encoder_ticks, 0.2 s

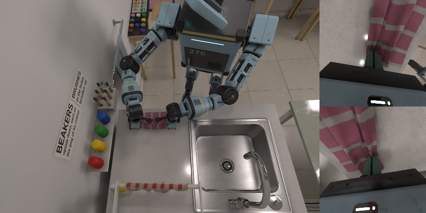R joints 81 34 -70 72 59 -93 -75, 583 -304 926, 8 -19 -98, 94 33 2, 3. L joints 74 -10 -58 58 48 -94 -15, 514 -96 925, 3 -13 -99, -94 -33 2, 3. Torso joints 493. Base. Camera 870 84 1975, -39 -24 -89, -34 94 -11
2972,2439,1248,2871,2717,991,1199,3,2894,1932,1385,2702,2599,977,1874,3,493,0,0,2048

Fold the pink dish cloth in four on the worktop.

2970,2439,1244,2872,2715,989,1198,4,2892,1933,1383,2708,2596,979,1878,4,493,0,0,2048
